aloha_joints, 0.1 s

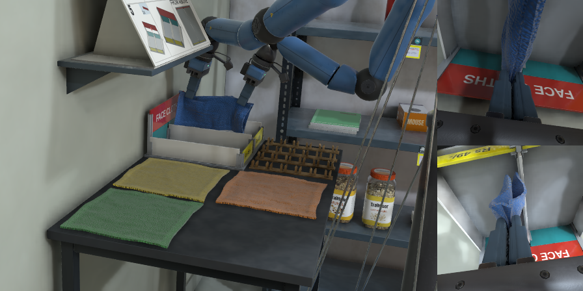R joints -16 12 105 2 -94 -6, 553 -73 983, 35 14 -93, -37 93 0, 7. L joints -23 54 35 -11 -78 46, 714 -9 985, 24 10 -97, -37 93 0, 7. Torso joints 767. Base. Camera -468 1449 1395, 56 -77 -30, -80 -60 6
[-0.400, 0.936, 0.610, -0.189, -1.363, 0.800, 0.07, -0.274, 0.203, 1.824, 0.043, -1.642, -0.098, 0.08, 0.767, 0.000, 0.000, 0.000]

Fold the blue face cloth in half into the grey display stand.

[-0.400, 0.931, 0.622, -0.192, -1.364, 0.796, 0.05, -0.278, 0.201, 1.828, 0.039, -1.646, -0.095, 0.07, 0.767, 0.000, 0.000, 0.000]
